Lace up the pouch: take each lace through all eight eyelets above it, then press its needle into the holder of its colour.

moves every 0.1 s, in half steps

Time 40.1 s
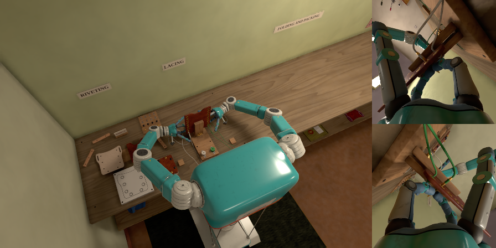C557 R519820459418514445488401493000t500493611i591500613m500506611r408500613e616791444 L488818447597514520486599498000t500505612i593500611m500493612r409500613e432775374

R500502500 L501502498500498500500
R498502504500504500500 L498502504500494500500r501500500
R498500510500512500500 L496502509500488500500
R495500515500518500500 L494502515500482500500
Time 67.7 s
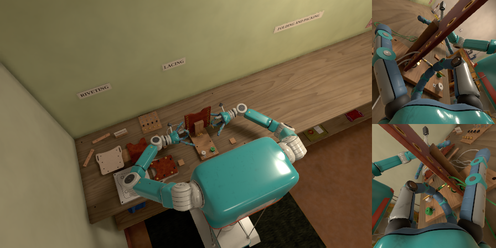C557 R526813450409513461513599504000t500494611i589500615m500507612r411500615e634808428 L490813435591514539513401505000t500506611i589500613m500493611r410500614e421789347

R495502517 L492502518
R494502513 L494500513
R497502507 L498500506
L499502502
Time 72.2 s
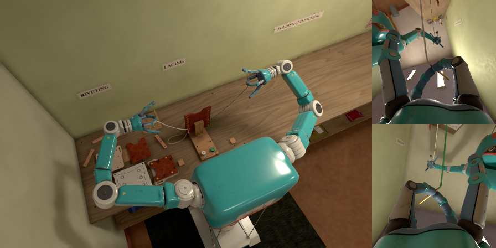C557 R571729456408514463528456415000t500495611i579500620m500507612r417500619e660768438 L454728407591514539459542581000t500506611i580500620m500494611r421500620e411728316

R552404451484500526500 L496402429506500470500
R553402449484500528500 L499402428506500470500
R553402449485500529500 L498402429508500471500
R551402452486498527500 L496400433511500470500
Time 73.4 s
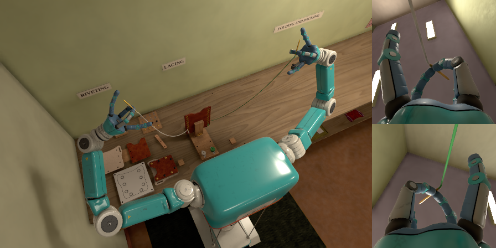C557 R603657433419452467554458427000t500495611i580500620m500507612r417500619e668751433 L449655368581452534486541590000t500506611i580500620m500494611r421500620e419723292

R539390475491500526500e496440498 L489390454508500475500
R539390475491502526500e492436499 L489388456510500476500
R538390477490502524500e491434496 L489390460510500476500
R534400482490500522500 L491400466510500478500
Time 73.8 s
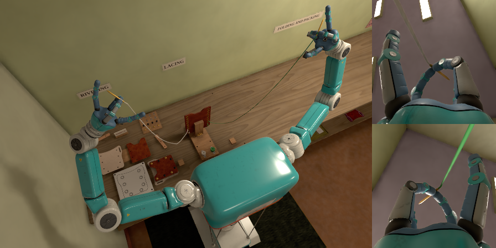C557 R611631428429436472561463430000t500495611i580500620m500507612r417500619e667738433 L447631359571436530493536593000t500506611i580500620m500494611r421500620e418721297

R529418484492500518500 L493416471508498482500e499480528
R520444489494500513500 L494442480506498485500
R509468493497500507500 L501466487
R491494500500500500500 L508494508500500500500
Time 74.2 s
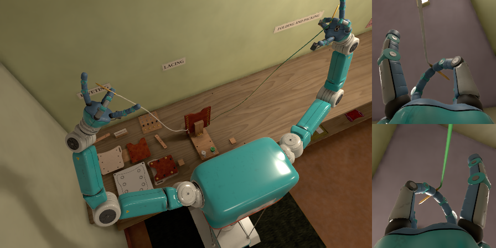C557 R615620426434429474564466431000t500495611i580500620m500507612r417500619e665729431 L446619355566430527496533594000t500506611i580500620m500494611r421500620e417718301

R469516506503500493500 L518516525497500507500
R441536510506500485500 L531536548494500515500
R418550513509500480500 L548550566491500520500
R405562518508500475500 L557564579489500526500
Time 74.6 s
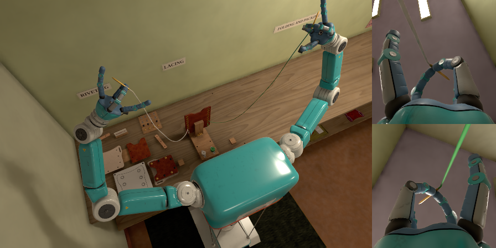C557 R600629428426439470560462430000t500495611i580500620m500507612r417500619e662730434 L454627367573440531491537593000t500506611i580500620m500494611r421500620e417717305

R398570519510500472500 L559572585488500528500t500496497m500504497
R398578519513500471500 L559578586488500528500
R401582518512500472500 L557582584488500528500
R407586519510500472500 L554588578490500528500
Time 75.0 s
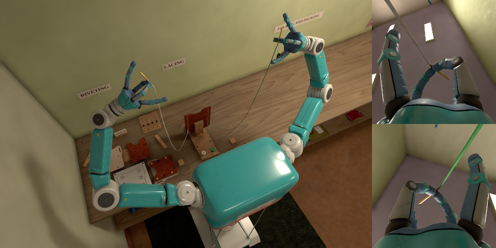C557 R577646433415459466551456426000t500495611i580500620m500507612r417500619e657731439 L467645386584459536483543589000t500506611i580500620m500494611r421500620e416716314

R412592521510500472500 L549594573490500528500
R421600520511500474500 L542600568489500526500e498498530
R430606522510500476500e481528518 L536606563490500524500e498500525
R442612523508500477500e489534515 L526612557488500523500e497506523
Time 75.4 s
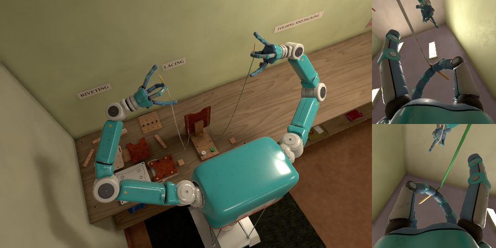C557 R561668438410478463543453423000t500495611i580500620m500507612r417500619e652736443 L475667402590479538475545585000t500506611i580500620m500494611r421500620e415716320

R452618525502500475500e497534507 L515618550485500520500e497510518
R459620524493498471500e503532503 L511622544477502514500
R466622524482496471500e510526498 L507622540466504509500
R470624524474498469500m500494497e513526495 L504624537458502506500
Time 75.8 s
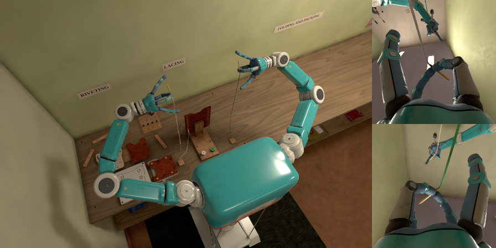C557 R552696443408495462533439428000t500495611i580500620m500507612r417500619e653744444 L477694412592495539472560575000t500506611i580500620m500494611r421500620e414719324

R473626523469500467500 L503628534454500502500
R475624522464500467500 L504626530451500498500
R479626519462502468500 L503628528450498496500
R480628515462504468500 L502628525452496495500
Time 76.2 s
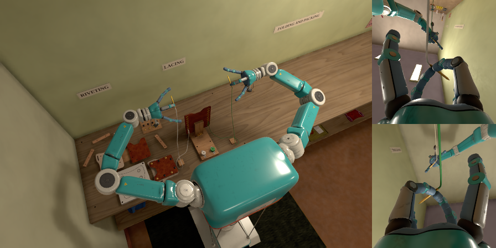C557 R546724448408507463514415449000t500494612i580500620m500506612r417500619e656750443 L478723420592508539473584547000t500506611i580500620m500494611r421500620e412724328

R482628512463504471500 L503628519455496494500
R486630507465504476500 L505630513457496492500
R488630503469504482500 L507630509463494490500e494530524
R491630500473504486500 L508630506469494491500e494534524
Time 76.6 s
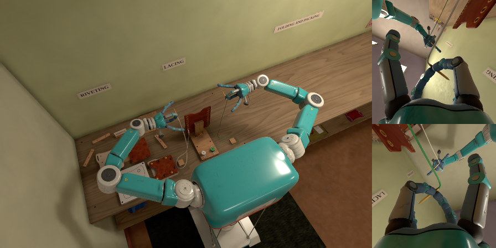C557 R543748450408513463499405470000t500494612i580500620m500506612r417500619e657757442 L478747423591513539478595522000t500506611i580500620m500494611r421500620e411731333

R493628495474504489500 L510628502475496492500e494546528
R493626495476504490500 L507626499478496490500e495552526
R495622496480504491500 L505622498480498491500
R494616498482504490500 L506616501481498494500
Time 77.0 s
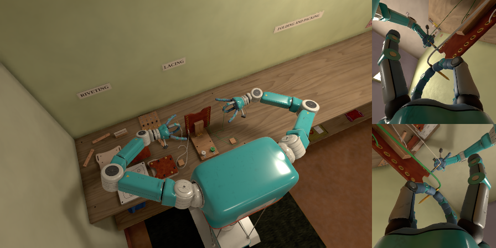C557 R542776449408513463491401488000t500494612i580500620m500506612r417500619e657770440 L480775424591513539484599504000t500506611i580500620m500494611r421500620e410742339

R493612497486502492500 L508612501485498495500
R490608493491500496500 L512608503490498498500
R484600491 L518600503
R473580486498502499500 L531578509498500499500
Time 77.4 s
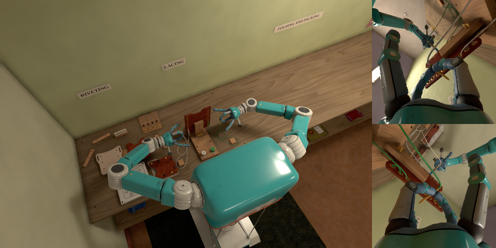C557 R539799448408513462487401496000t500494612i580500620m500506612r417500619e653782438 L482798425591514539487599496000t500506611i580500620m500494611r421500620e411756346

R462560481 L539558515
R458534482 L543534516
R460516483 L541516516
R468506484e475512507 L534506512
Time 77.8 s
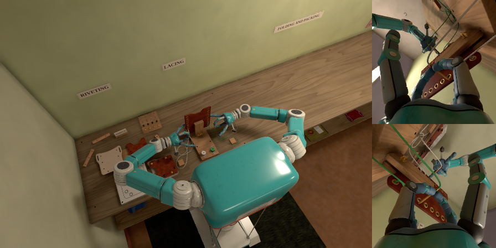C557 R530808444408513463487401496000t500494612i580500620m500506612r417500619e646789438 L491807428591513538488599495000t500506611i580500620m500494611r421500620e414764352

R477502488 L525504508
R488500493 L514502504
hold
hold
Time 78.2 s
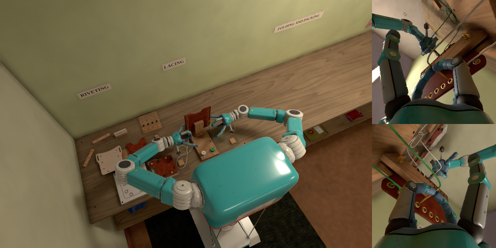C557 R527808443408514463487401496000t500494612i580500620m500506612r417500619e644790439 L495807430591513539488599495000t500506611i580500620m500494611r421500620e415765354

hold
hold
hold
hold
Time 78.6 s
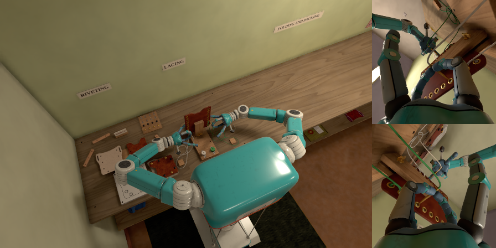C557 R527808443408514463487401496000t500494612i580500620m500506612r417500618e644790439 L494807430591513539488599495000t500506611i580500620m500494611r421500620e415765354

hold
hold
hold
hold
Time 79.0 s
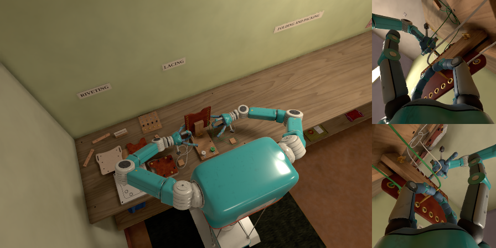C557 R527808443408514463487401496000t500494612i580500620m500506612r416500618e644790439 L494807430591513539488599495000t500506611i580500620m500494611r421500620e415765354

hold
hold
hold
hold
R498504499502498501500 L503500499
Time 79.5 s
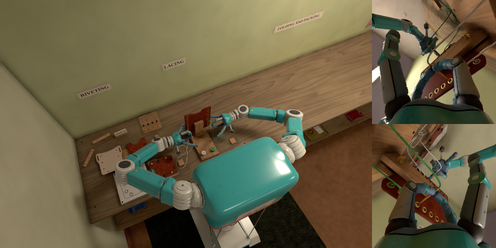C557 R527808443408514463487401496000t500494612i580500620m500506612r416500618e644790439 L494807430591513539488599495000t500506611i580500620m500494611r421500620e415765354

R497504503502496501500 L504500502
R495502507 L501502507
R493502510 L497502512
R492502518 L492502518
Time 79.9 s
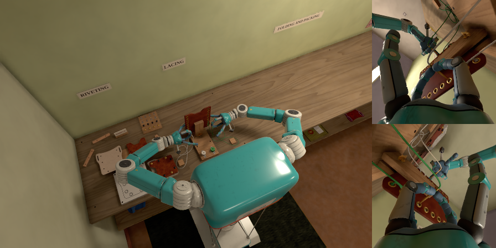C557 R526809444409514462487401495000t500494612i580500620m500506612r416500618e642790439 L494807432591513539488599495000t500506611i580500620m500494611r421500620e416765355

R489502526 L490502524
R487502529 L487504529e510492522
R487502529 L489502530
R492502525 L492502525
